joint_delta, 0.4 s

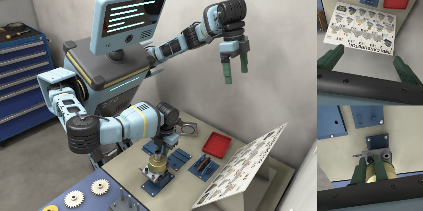R joints 127 22 -99 103 -85 87 -14, 467 -71 112, 1 -9 -100, 100 8 0, 18. L joints 153 9 -84 44 -85 107 -144, 622 125 473, 32 0 -95, 0 100 0, 110. Torso joints 383. Base. Camera 894 -598 833, -54 62 -57, 74 67 3

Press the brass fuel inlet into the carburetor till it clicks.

R520494520499526522507500 L500501500501500500500500 B500500500
